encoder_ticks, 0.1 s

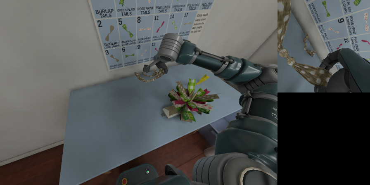R joints 93 66 -79 121 52 -91 33, 526 -296 1086, 7 -49 -87, 99 12 1, 36, tips 15 20 124, 23 71 125, 7 71 125, -10 43 56, -22 42 51. Torso joints 689. Base. Head -17 49. Camera 128 -28 1408, 63 -19 -75, -30 -96 0
3102,2804,1149,3425,2638,1007,2421,36,15,20,124,23,71,125,7,71,125,-10,43,56,-22,42,51,689,0,0,2048,1852,2602

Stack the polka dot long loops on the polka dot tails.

3125,2911,1190,3448,2698,1018,2337,21,18,48,116,22,56,121,6,56,120,-10,43,56,-22,42,51,689,0,0,2048,1852,2602
